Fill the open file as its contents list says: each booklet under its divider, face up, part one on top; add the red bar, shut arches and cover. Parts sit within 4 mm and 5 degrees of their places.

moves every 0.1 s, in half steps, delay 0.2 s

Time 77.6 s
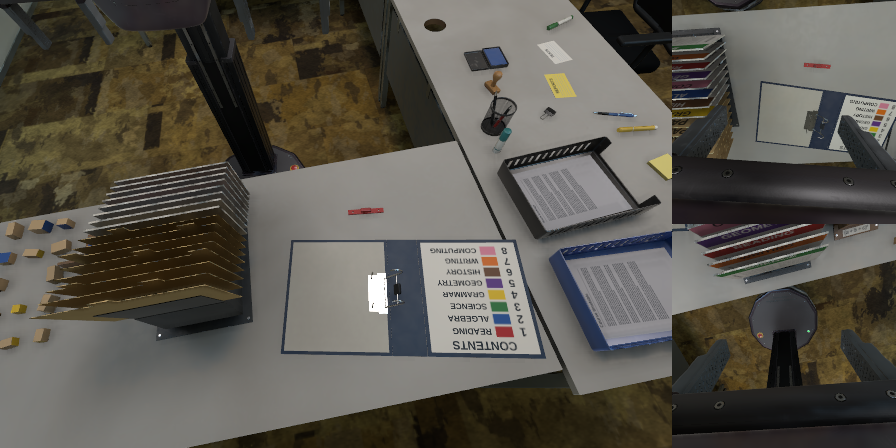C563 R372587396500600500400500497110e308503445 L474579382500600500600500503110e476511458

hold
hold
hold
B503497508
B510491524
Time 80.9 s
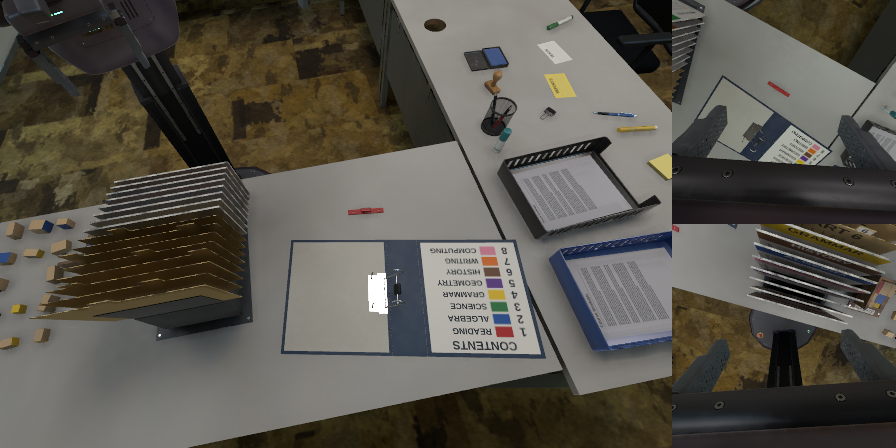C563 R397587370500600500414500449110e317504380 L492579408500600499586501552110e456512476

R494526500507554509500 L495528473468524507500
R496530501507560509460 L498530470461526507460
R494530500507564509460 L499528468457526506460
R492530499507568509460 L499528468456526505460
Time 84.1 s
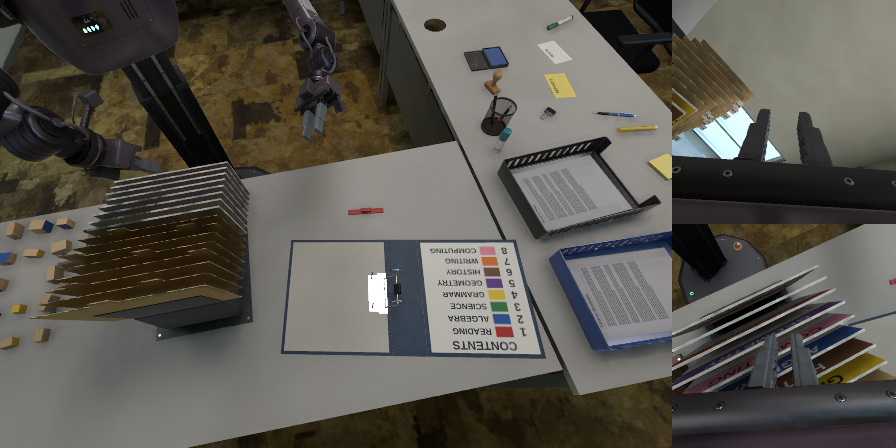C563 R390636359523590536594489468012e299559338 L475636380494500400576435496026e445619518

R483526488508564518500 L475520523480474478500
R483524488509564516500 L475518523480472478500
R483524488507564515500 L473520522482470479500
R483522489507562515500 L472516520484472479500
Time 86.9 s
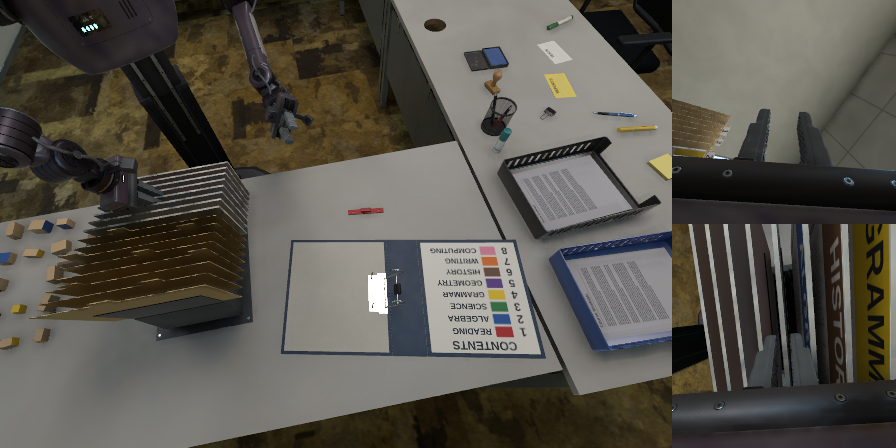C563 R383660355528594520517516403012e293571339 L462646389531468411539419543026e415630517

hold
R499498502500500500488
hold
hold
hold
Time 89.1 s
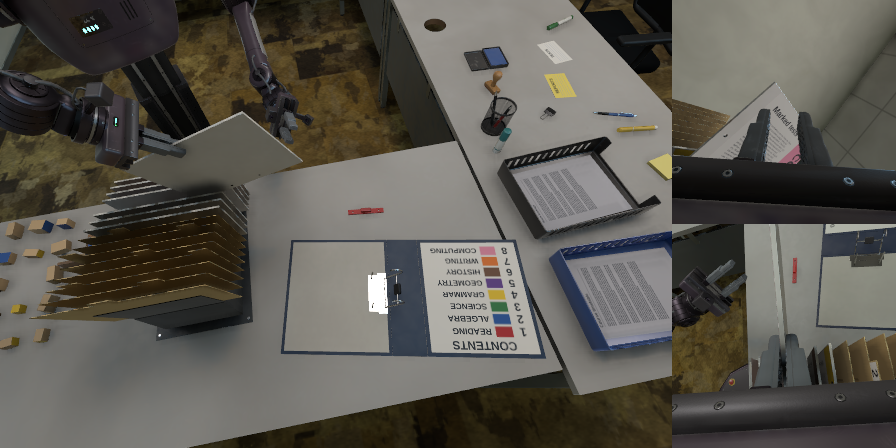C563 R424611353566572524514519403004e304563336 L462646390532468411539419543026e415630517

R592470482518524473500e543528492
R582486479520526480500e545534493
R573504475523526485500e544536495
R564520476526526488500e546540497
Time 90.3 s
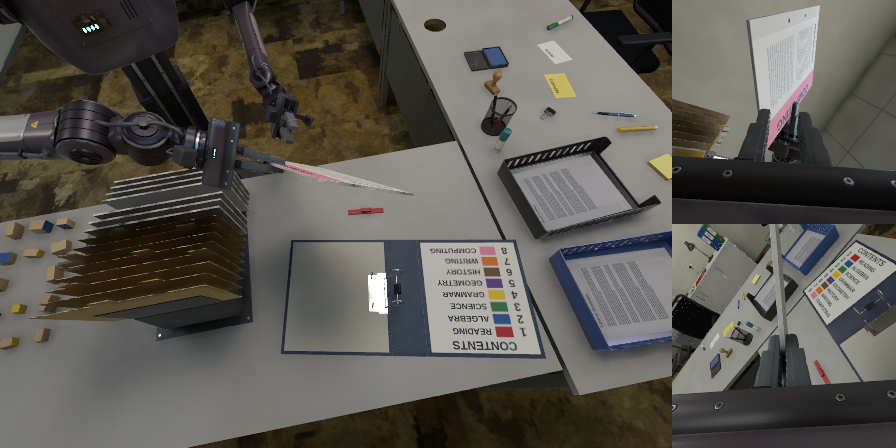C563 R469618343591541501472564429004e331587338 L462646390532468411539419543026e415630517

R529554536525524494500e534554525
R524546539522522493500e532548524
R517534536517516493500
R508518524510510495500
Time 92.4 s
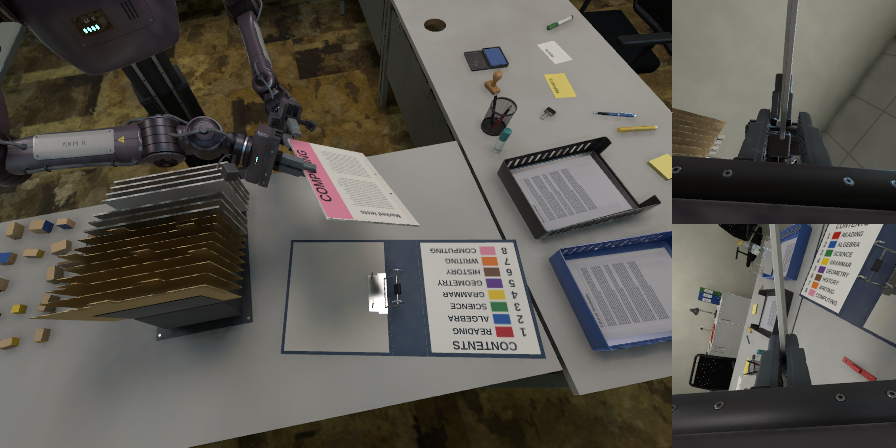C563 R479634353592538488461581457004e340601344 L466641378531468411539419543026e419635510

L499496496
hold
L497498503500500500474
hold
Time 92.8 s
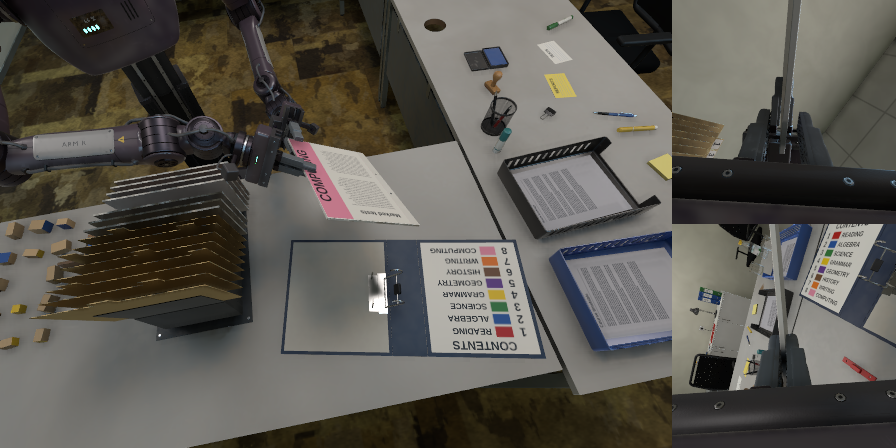C563 R479634353592538488461581457004e340601344 L467641376531468411539419543026e420636508

hold
hold
hold
hold
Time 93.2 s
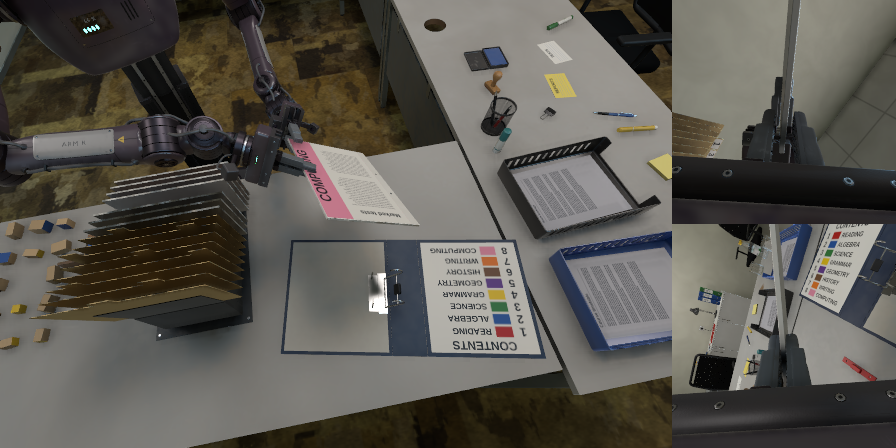C563 R479634353592538488461581457004e340601344 L467641376532468411539419543004e420636508

R496498501501500498518
hold
hold
hold
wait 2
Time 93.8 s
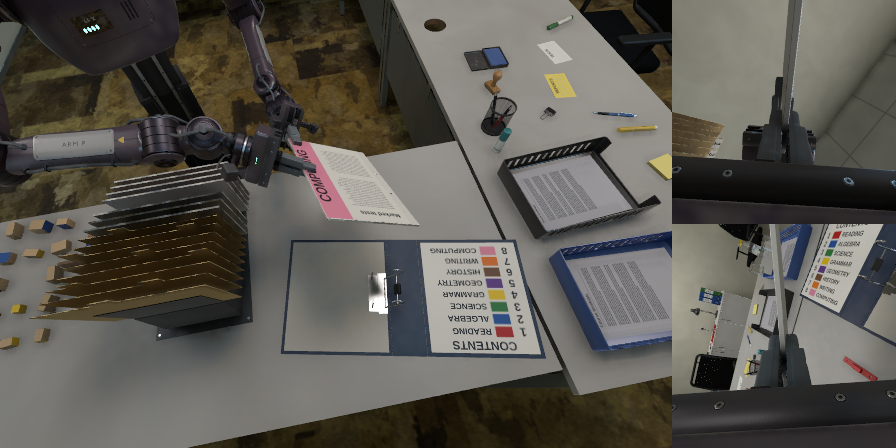C563 R479634353592538488461582457008e340602344 L467641376531468411539419543004e420636508

R495498502
R487492500 L502500501
R475486498 L510504502
R465480496 L516506504
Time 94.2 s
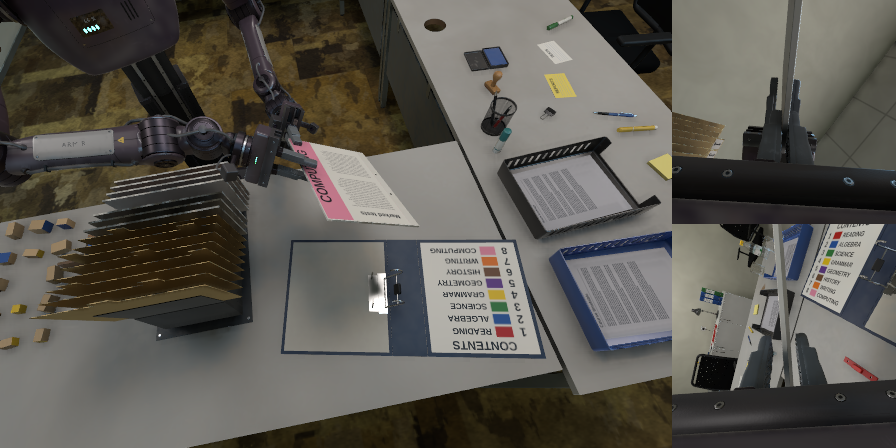C563 R478634353592537488461582457022e339602344 L467641376532469410540419543004e420636508

R460476494 L516510502499500496500
R466480494 L505526485505506493500
R477486498e486488493 L492544463512512490500
L482562443516518485500
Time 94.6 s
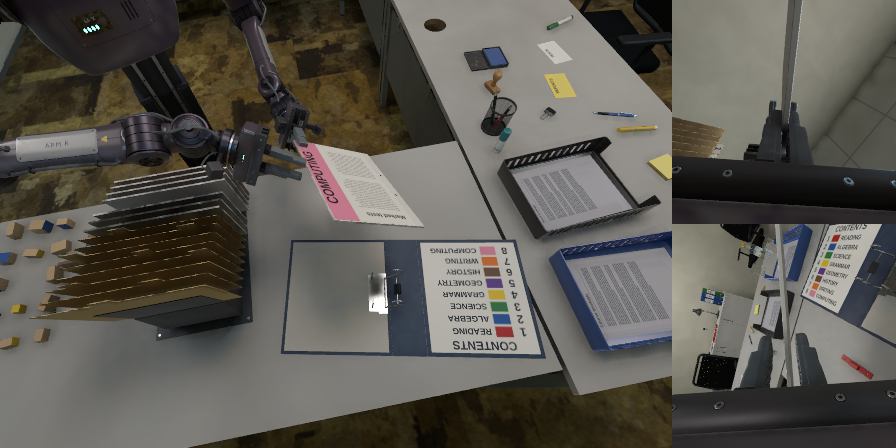C563 R470630352592537488461582457022e332601342 L471645375529470409539417540004e423637506

L481572434519520481500
R498500499 L480576431522522480500
L479576433522522480500
L477578434519520481500
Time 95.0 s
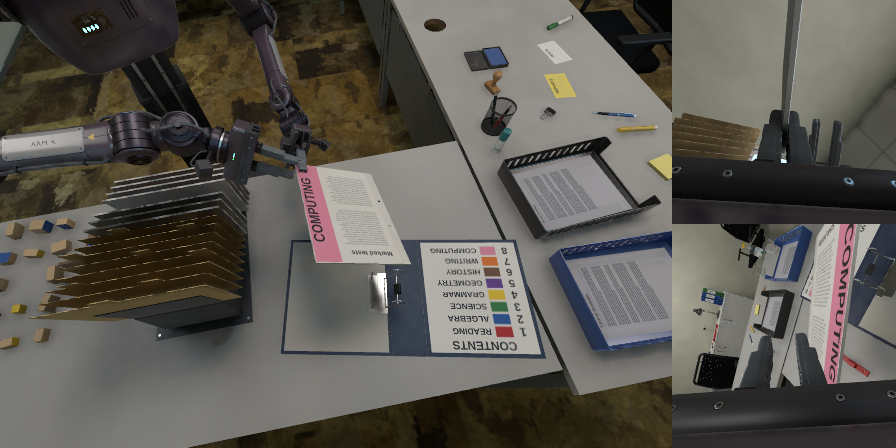C563 R470629351592537488461582457022e331599341 L467661361512482402534408521004e435639496

L474578435519518481500
L470576442516514486500
L469572451510510491500
L470558466505506493500
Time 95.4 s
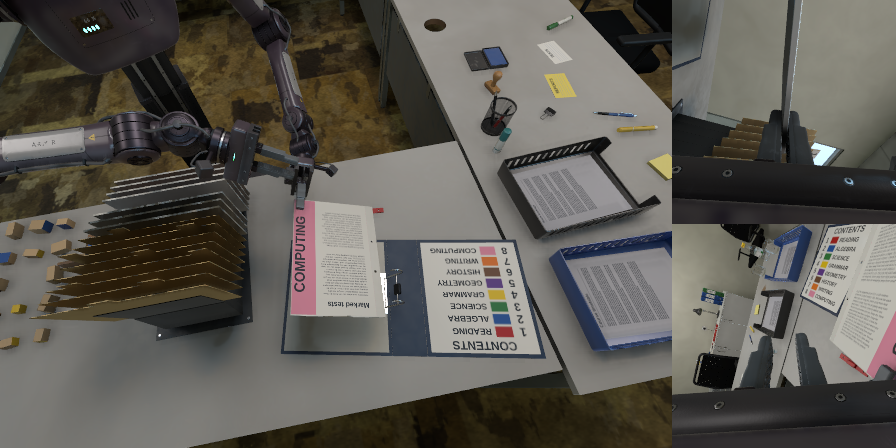C563 R470629351592537488461582457022e331599341 L463676348498495400525403505004e443640480

L478538479
L486518491
hold
hold
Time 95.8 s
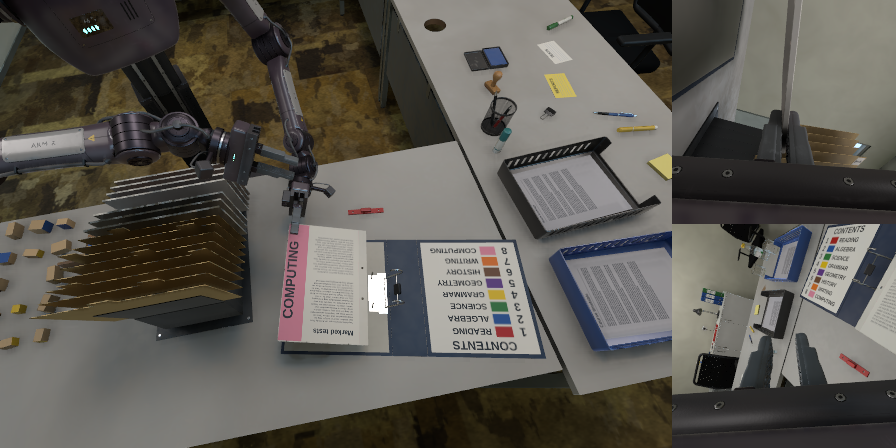C563 R470629351592537488461582457022e331599341 L458689341494499400522402500004e442642471

hold
hold
hold
R491500490495494502491 L510498502
R483500477492486505500 L523498500
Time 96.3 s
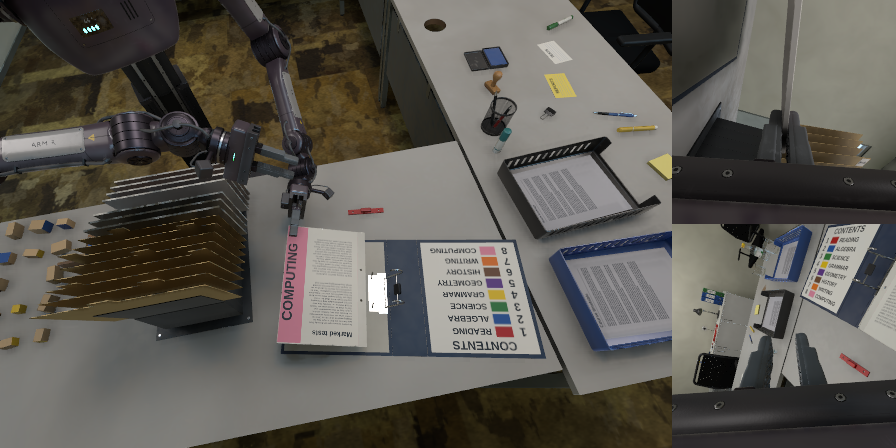C563 R470629351592537488461582457022e331599341 L458689341494499400522403500004e442642471

R474502465488478510500 L530498500
R467500461485472512500 L528498499
R459496460483470513500 L521502501
R454494462482470515500e479452486 L510506502
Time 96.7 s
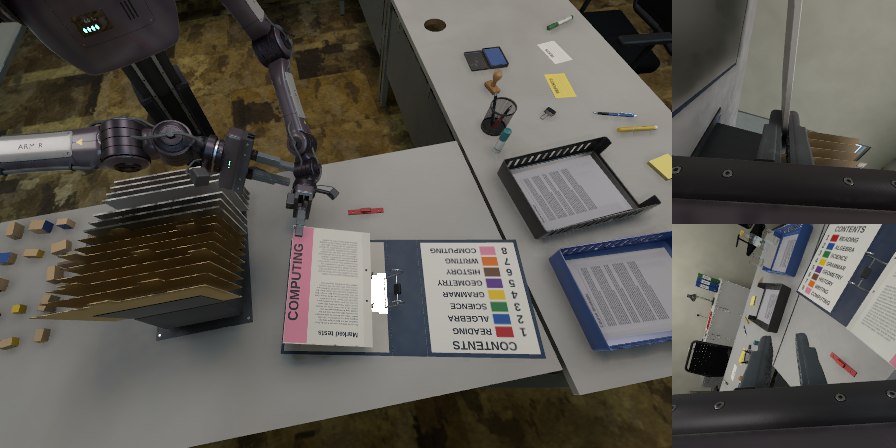C563 R465630344590543499464575444013e326594338 L464689341494499400522403500004e445641469

R449492465482470515500e481448487 L502508501
R445488465484470515500 L499510502
R441488470483470517500 L497516501
R438484471483472517500 L499520502
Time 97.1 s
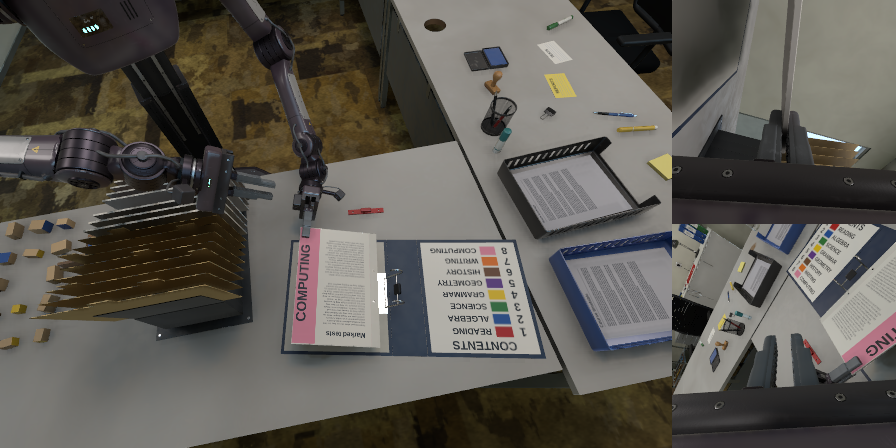C563 R456629337585552510470564429013e321584336 L466691341494499400522403500004e445641467

R433484474483472517500 L499522502
R427484474482472519500 L499522502
R424486475482472519500e489448500 L497512501
R420486475482472519500e489446502
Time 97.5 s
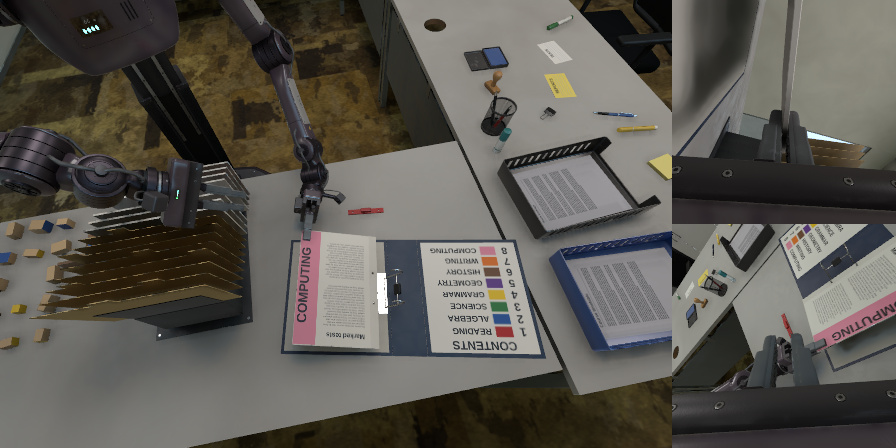C563 R440625329572566521481549415013e316574335 L466697341493499400522402500004e444641462

R415488476482472519500e490448505
R413490475482472521500
R411492474482474521500
R407496475484474522500
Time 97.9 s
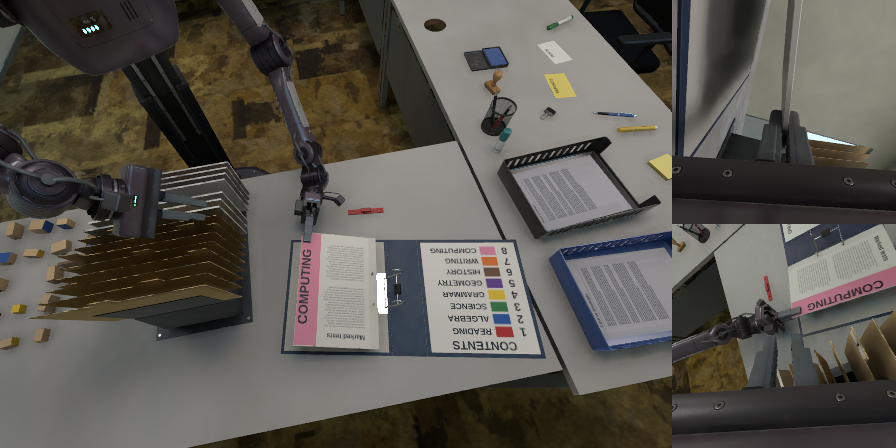C563 R425623324559577525492537407013e312562336 L466698341494499400522402500004e444641461

R404502476484474522500
R404510476482474521500
R408530479482476521500e491474507
R416546487485478518500e492484505
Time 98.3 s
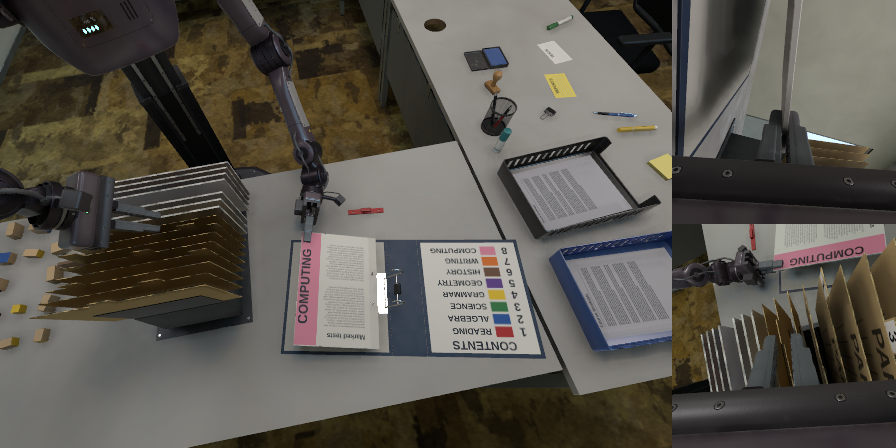C563 R402623317539589524508522403013e308555337 L466698341494499400522402500004e444641461

R444550497491486512500 L499496502
R473544503495494507500
R492528505
hold
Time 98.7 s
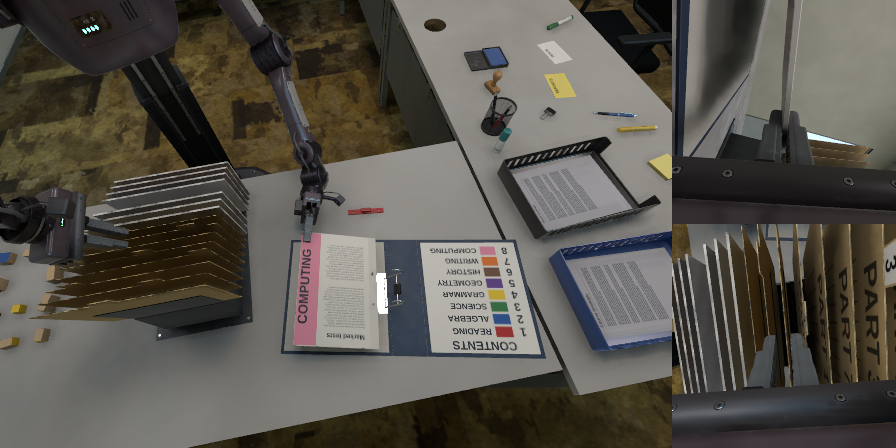C563 R389633315528594521517517403013e305554338 L466698341494499400522402499004e444641461

hold
hold
hold
hold
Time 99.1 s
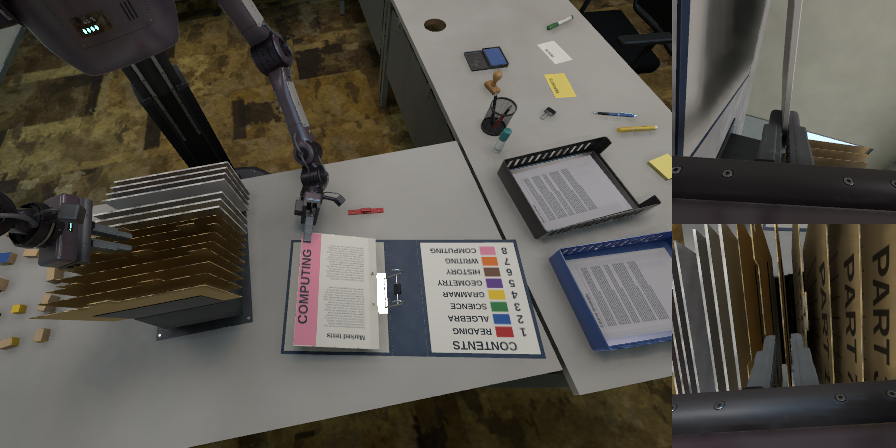C563 R389634315528594521517516403013e305555338 L466698341494499400522402499004e444641461

hold
L499494502
hold
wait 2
R500514506 L499496504496500499540
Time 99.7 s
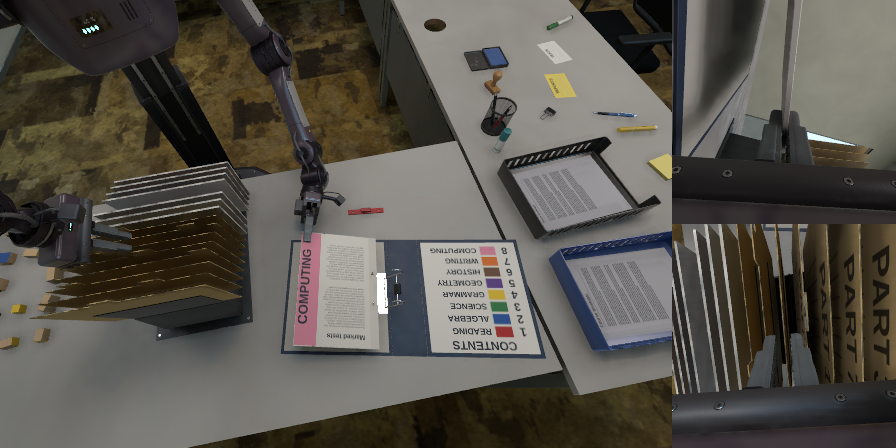C563 R389634315528594521517516403013e305554338 L466698341494499400522402500004e444641461

R499530508 L499496504496500499540
R498538510 L499496502499500497540
R499538508498500499500 L499498502499500497540
R497536509 L499498502498500499540
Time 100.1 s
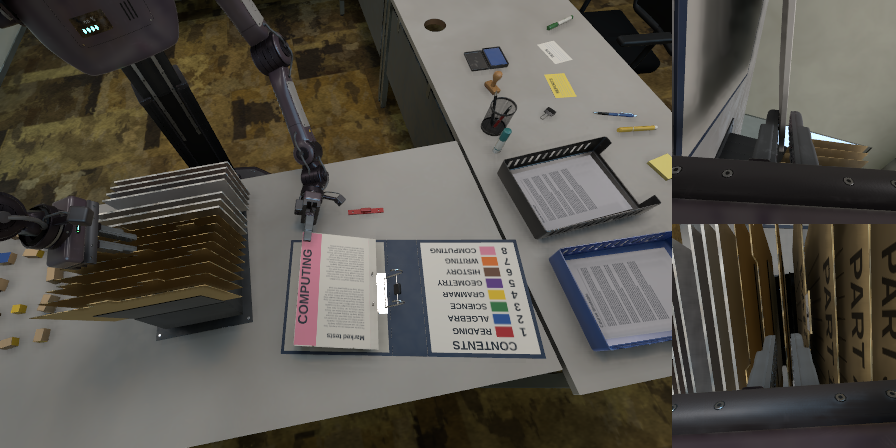C563 R389640316528594521517516403013e305557337 L466697341493498400522402500024e444641461

R497530508 L499498502500500500540
R498518506 L499496502500500500540
L499498504500500500533
hold
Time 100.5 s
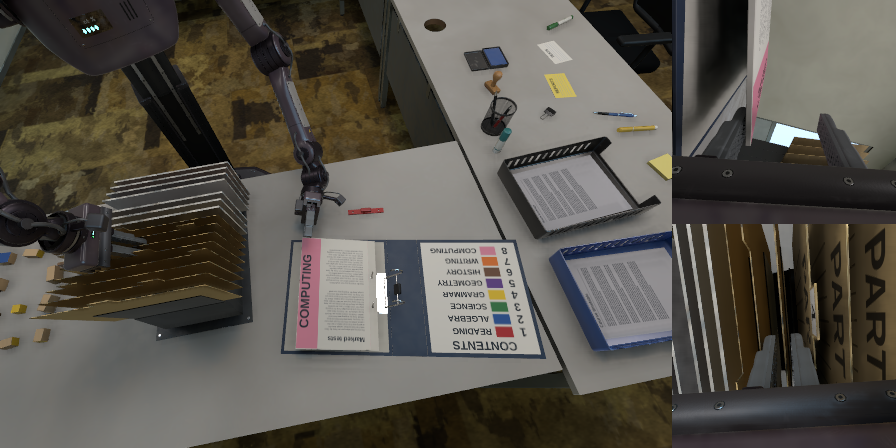C563 R389647317528594520517516403013e305560337 L466698341493498400521402500082e444641461

R499498502500500500487
hold
hold
R499498504
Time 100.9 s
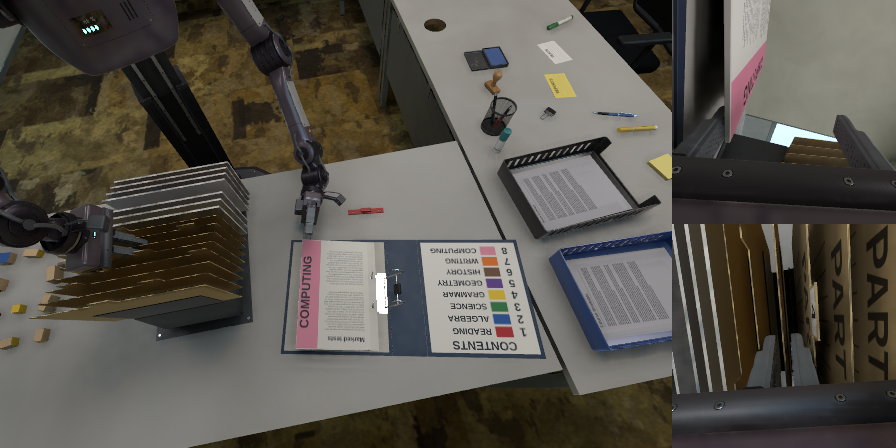C563 R389647317528594520517516403001e305560337 L466698341493498400521402500100e444641461

R499494504 L497496503
R502474501 L483496511498506499500
R505450498501500498500 L470498519498514499500
R511424498499500496500e506464506 L459498526499520502500
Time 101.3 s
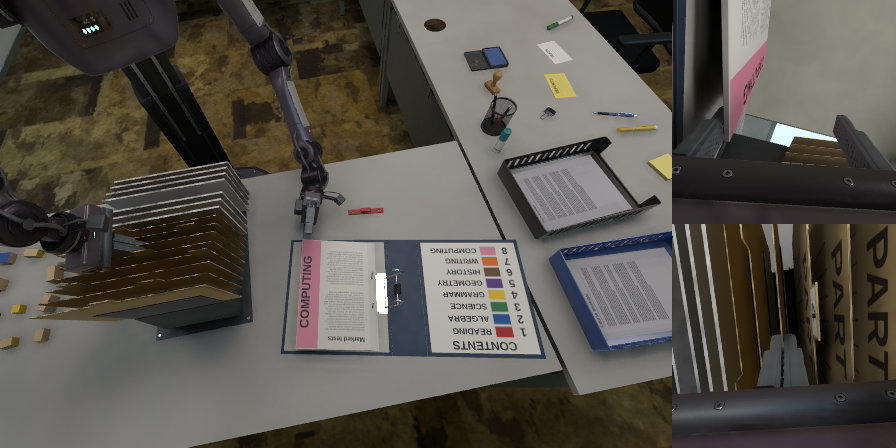C563 R390643317528594520517516403001e305560337 L464697342490498401521402500100e444641462

R520406499500500494500e510460508 L457494531499520502500
R530396498501500492500 L470482547
R538396495502502490500 L488470562497502501460
R544398495500502487500 L502448566494494506460
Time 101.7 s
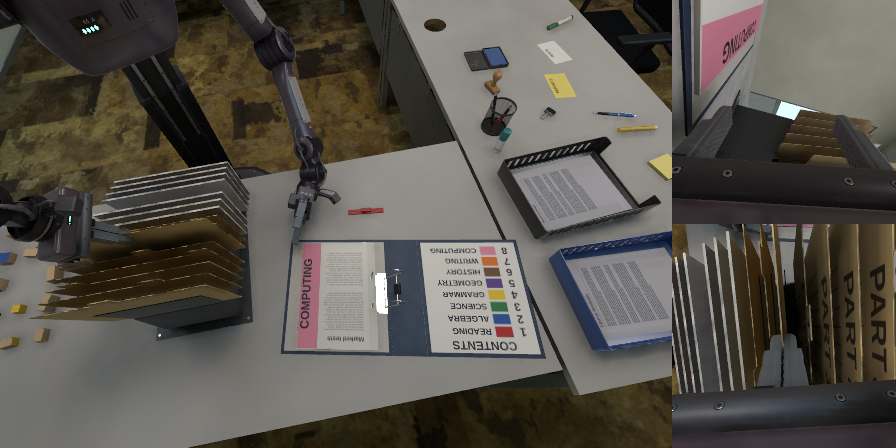C563 R395623315533592521518515403001e305552339 L457695350480498402522402498100e447640469

R548402496501502485500 L507430564488486510460
R552402497501502485500 L509420563484478514460
R554404496502504484500e537468509 L509416563482476515460
R558404498502504482500 L510412561482474515460
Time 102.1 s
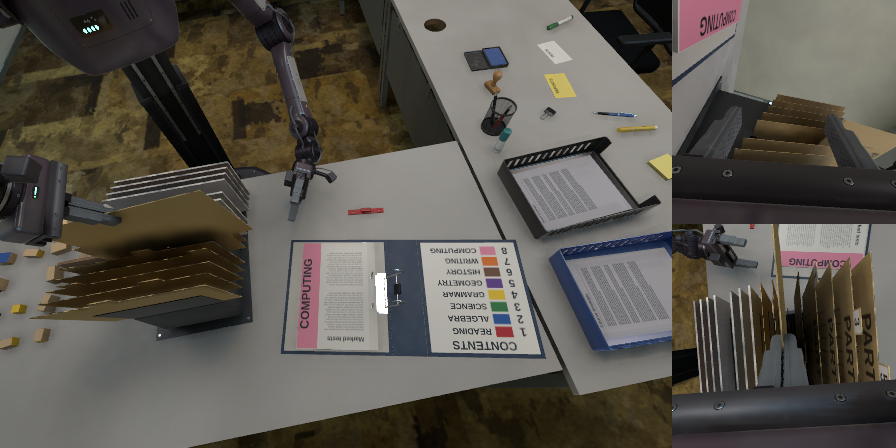C563 R406601314543588521518514403001e310546340 L458680364492488401529405509061e442638490

R560408498503504480500 L512414562482474515466
R564408500502506477500 L511414564482474515500
R566412500502508475500 L512416562482474515500e430484553
R573420505505514474500 L510418561482476515500e428484546
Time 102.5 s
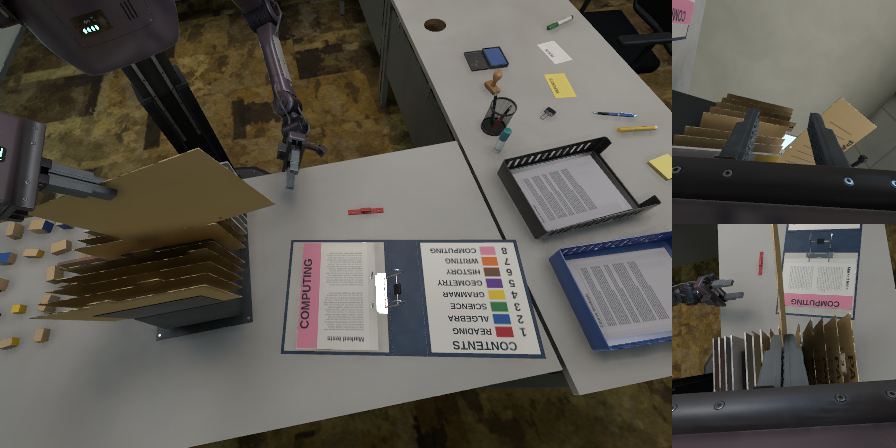C563 R418584314555581521516514402001e317541342 L460664376510477403535410525033e430635507

R577436511508518473500 L509424557484478514500
R578466520513522475500 L507442545488482510500
R575496527516524478500 L506460532491486507500
R569526533519526481500 L503478516
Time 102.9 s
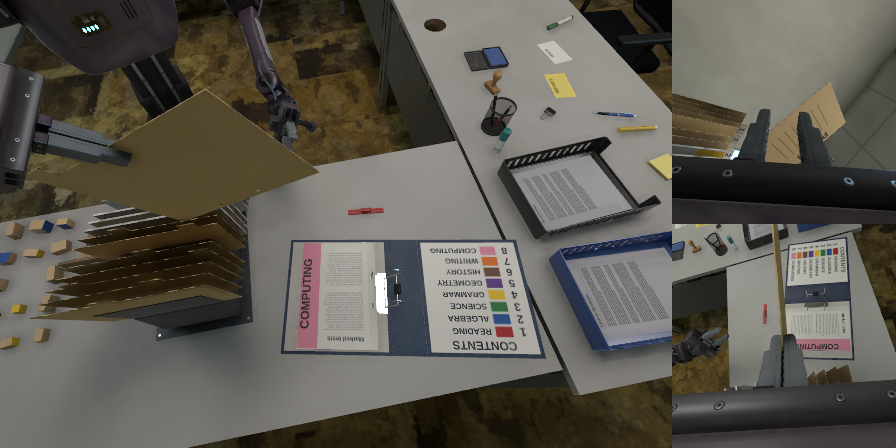C563 R437570317573566517505520402001e321544341 L462647389529469410538417541026e417631516

R560544539523526485500e502560482 L501492504497498501500
R557560542524526487500e505560485
R553568547523526489500
R551574548525526490500
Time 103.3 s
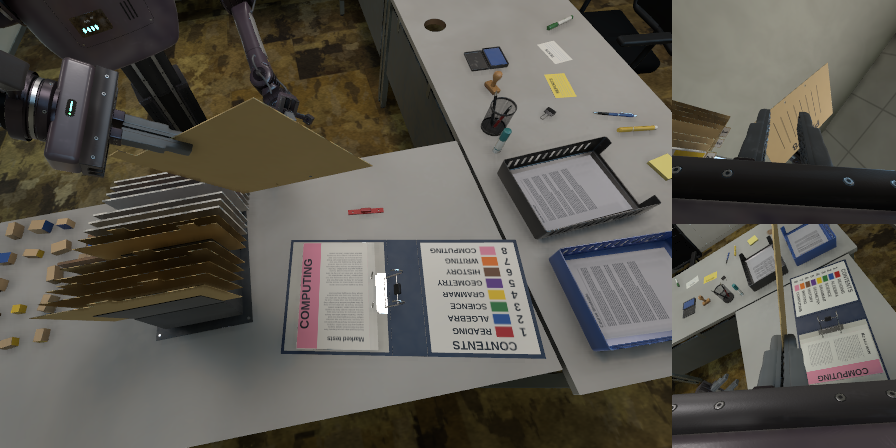C563 R451581325582556511488536408001e322556337 L463646389532468411538418543026e414630517

R549578547527524491500
R547582547526524492500
R543582545524524492500e525562502
R541582547524524492500e528558506
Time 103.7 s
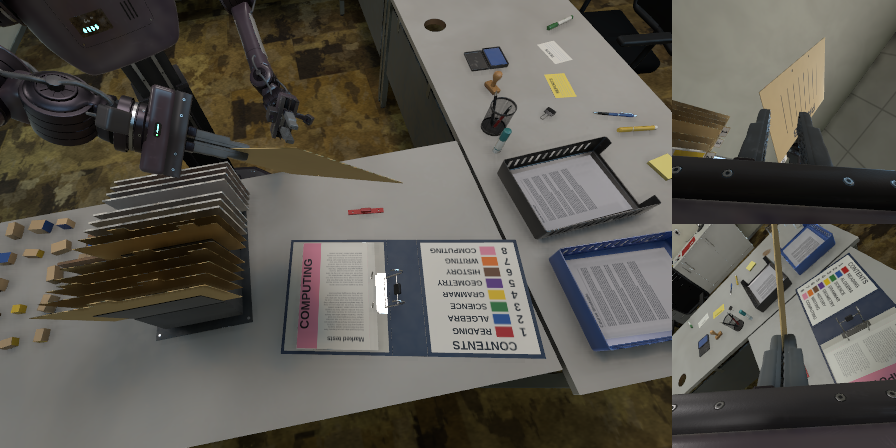C563 R461597334586550506476552418001e327571335 L463646390532468411538418543026e414630517

R541582547524524492500
R539584546525524490500
R536582543525524490500
R532584541522524491500e532568524
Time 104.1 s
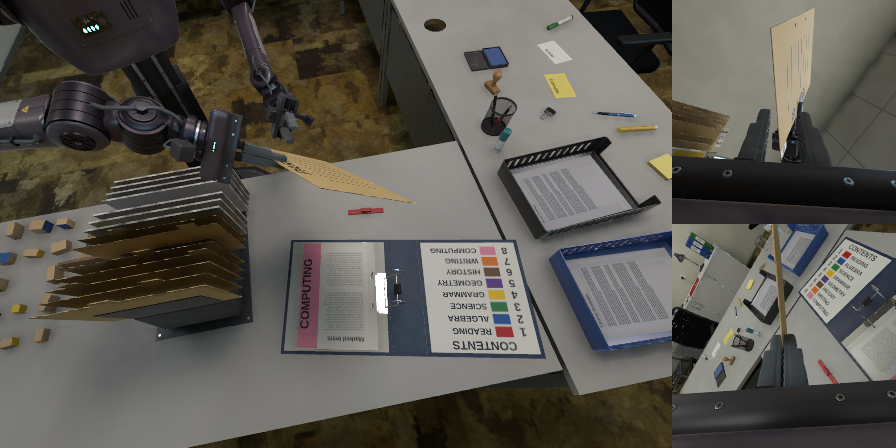C563 R471615344590544498466568436001e333586338 L463646390532468411538418543026e414630517

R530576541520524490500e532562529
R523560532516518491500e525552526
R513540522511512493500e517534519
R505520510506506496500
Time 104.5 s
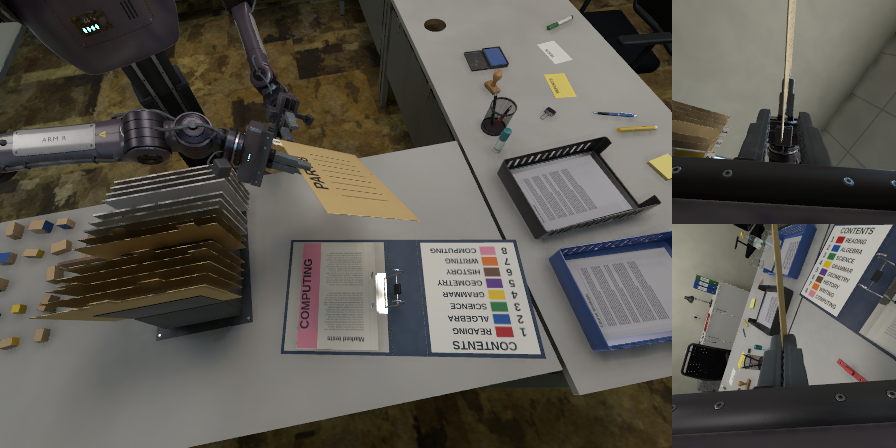C563 R478633352592539489461580455001e339599343 L463646390532468411539418543026e414630517

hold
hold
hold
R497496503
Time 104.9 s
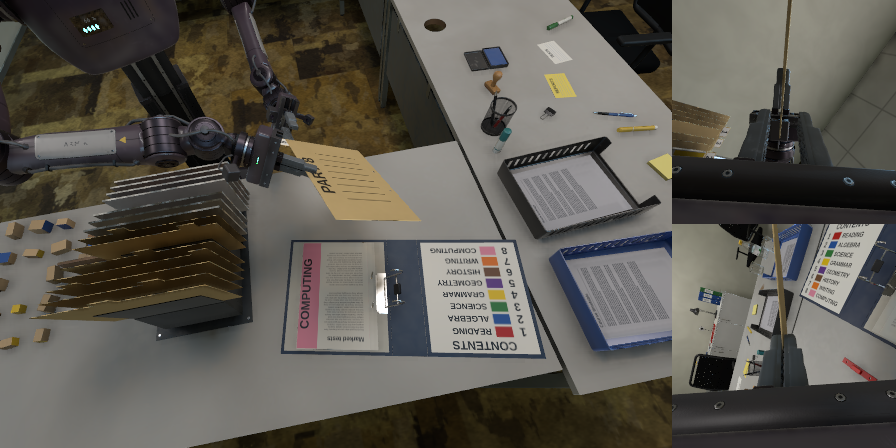C563 R479635353592538488461581457001e340602345 L463646390532468411538418543026e414630517

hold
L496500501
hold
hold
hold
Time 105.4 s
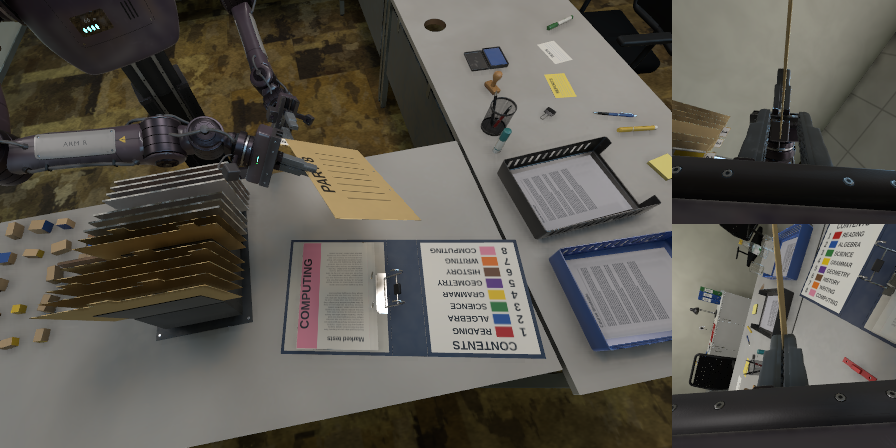C563 R479634353592538488461581456001e340601345 L463646390532468411538418543026e414630517

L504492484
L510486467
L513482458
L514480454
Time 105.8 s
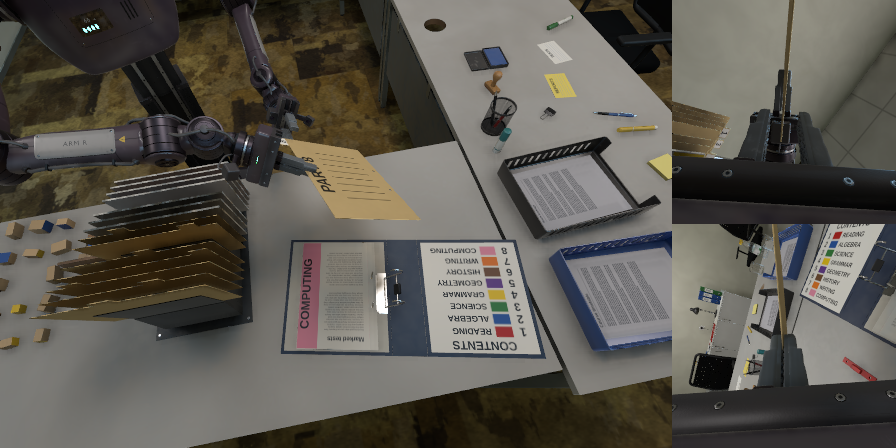C563 R479634353592538488461581456001e340601345 L464645386532467411538419543026e416632514

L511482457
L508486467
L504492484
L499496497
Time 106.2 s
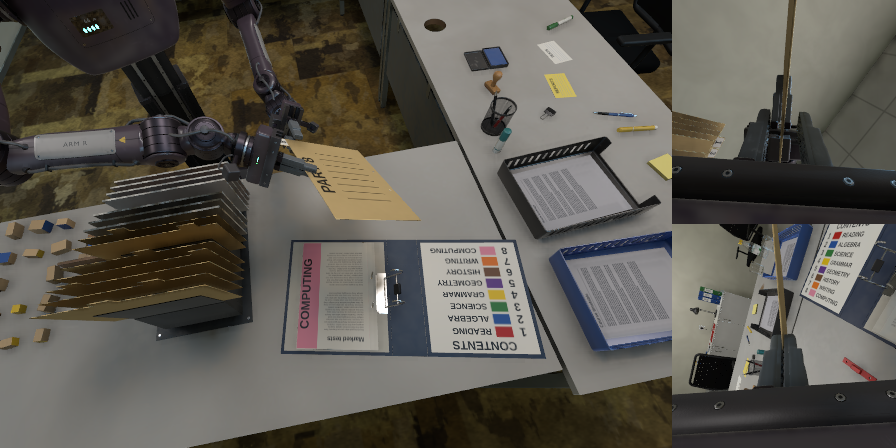C563 R479635353592538488461581456001e340601345 L467641376532467411538419543026e419636508

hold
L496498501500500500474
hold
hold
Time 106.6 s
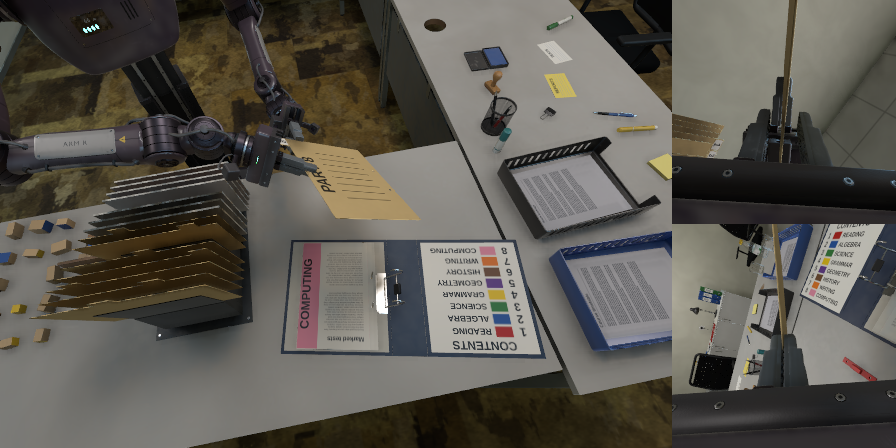C563 R479634353592538488461581456001e340601345 L467641376532468411539419543026e419637508

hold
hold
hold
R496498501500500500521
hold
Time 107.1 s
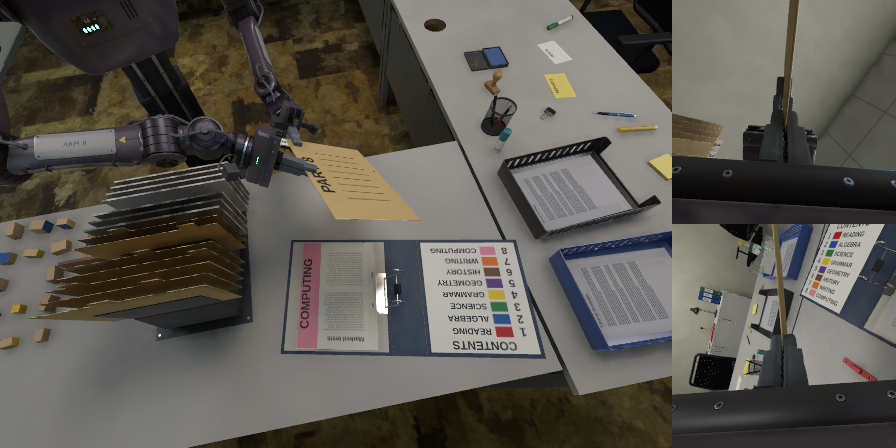C563 R479634353592538488461581457001e340601345 L467641376532468411539419543001e419637508

hold
hold
R497498501
hold
R496498501 L499496502
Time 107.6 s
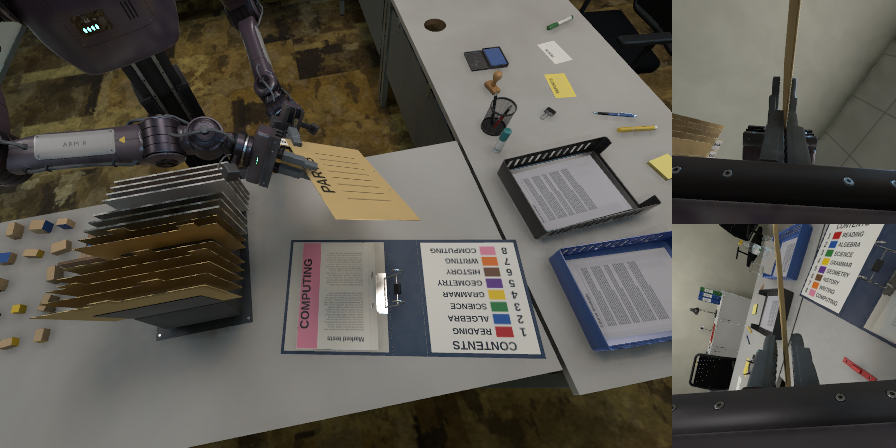C563 R479634353592538488461581457022e340601345 L467641376532468411539419543001e419637508

R487492500 L504500501
R477486498 L508504503
R464480493 L516508504
R458476493 L518514502
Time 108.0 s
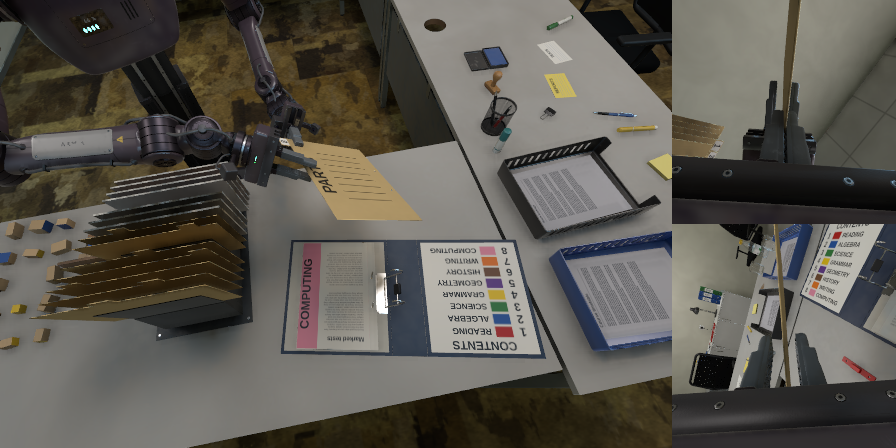C563 R477633353592538488461581457022e338601344 L469642376532468411539419543001e419637507

R466480494 L506528483506506494500
R480486497 L493544461512512490500
R490494498 L486560444516518485500
L481572436521522482500
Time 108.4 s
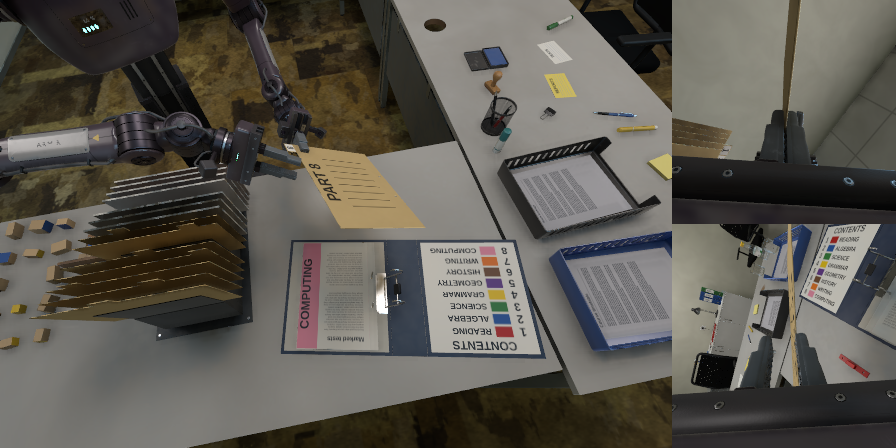C563 R470629351592538488461581457022e332600342 L470650371524472407537414535001e425638504

L479576433523522483500
L479576433523522483500
L477578434521520482500
L474580437521518484500
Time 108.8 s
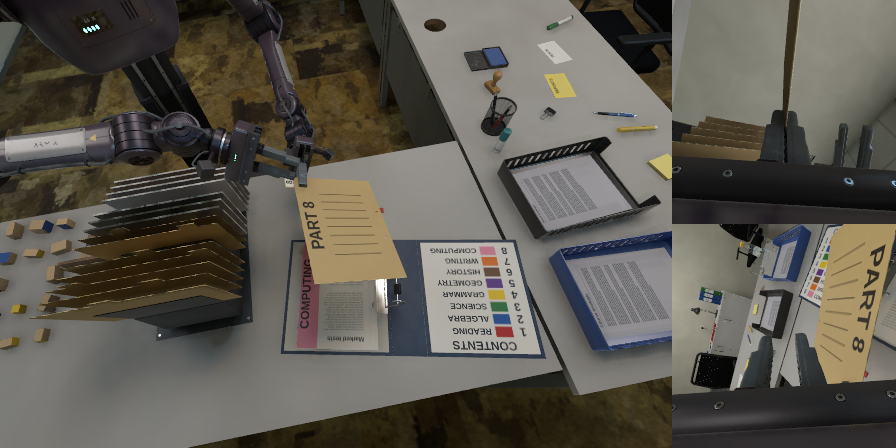C563 R470629351592538488461581457022e331600341 L467667356505486401529406515001e437640492

L470580442517516487500
L469574451512512490500
L471558464
L478540477503502497500
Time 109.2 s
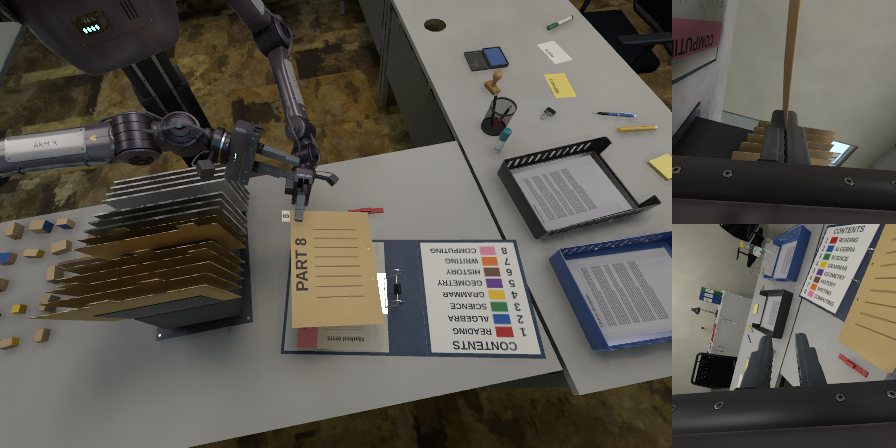C563 R470629351592538488461581457022e331600341 L461685343494498400522402501001e443641476

L486518491
hold
hold
hold
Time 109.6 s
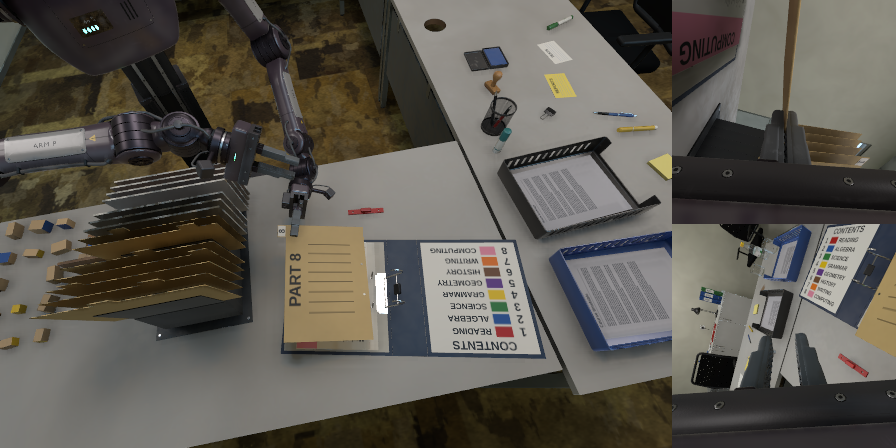C563 R470629351592538488461581457022e331600341 L459688341493498400522402500001e442642471

hold
L497498501
hold
R496498501 L497498501
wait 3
